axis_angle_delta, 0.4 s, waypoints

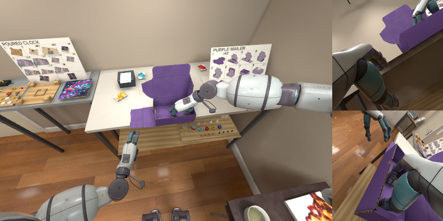R 586 -126 874, 20 4 -98, -6 100 3, 45, tips 19 26 153, 27 90 154, 6 91 155. L 445 148 812, 76 -9 -65, -64 8 -76, 91, tips 21 -2 154, 30 -114 155, 6 -113 154. Base. Head -4 53. Camera 136 -5 1512, 60 -4 -80, -7 -100 0

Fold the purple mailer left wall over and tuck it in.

right position: -0.3 -0.3 -1.3; rotation: -0.85 0.44 0.30 1.4; gripper: 4.6; thumb: 0.3 0.0 0.1; index: 0.2 0.1 0.0; middle: 0.0 0.0 0.0
left position: 4.0 0.9 -1.0; rotation: -0.13 -0.95 -0.27 2.7; gripper: 7.5; thumb: 0.0 -0.8 0.0; index: 0.0 0.5 0.0; middle: 0.0 0.4 0.0
base: 0.0 0.0 0.0
